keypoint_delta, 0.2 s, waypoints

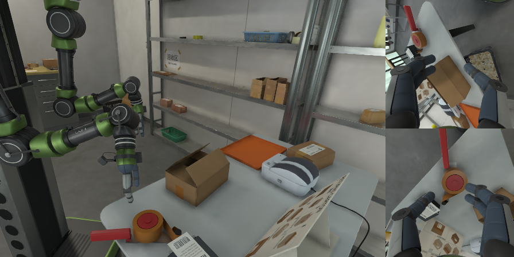R -180 461 567, 7 100 -1, -13 2 99, 58, tips 0 -38 146, 12 37 147, -12 37 146. L -242 445 984, 19 81 -55, 1 56 83, 54, tips 0 36 145, 12 -35 147, -12 -35 147. Base. Camera 666, 1 39 92, 100 -4 0

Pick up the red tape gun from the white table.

R481561487490501502489499502t500499500i500500500m500500501 L500500500500503503500498496t500500500i500500500m500500500 B500500500
